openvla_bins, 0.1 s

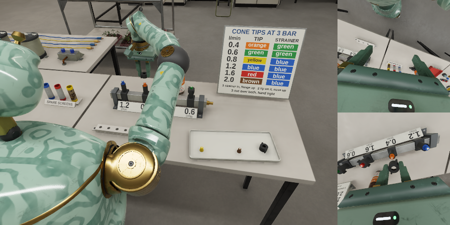R -106 -168 948, 3 75 66, -97 -13 19, 28. L -472 -101 596, 3 74 67, -100 -1 6, 110. Base. Camera 674, -4 -75 -66

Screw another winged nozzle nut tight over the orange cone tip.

128 128 128 128 128 128 52 128 128 128 128 128 128 255 128 128 128
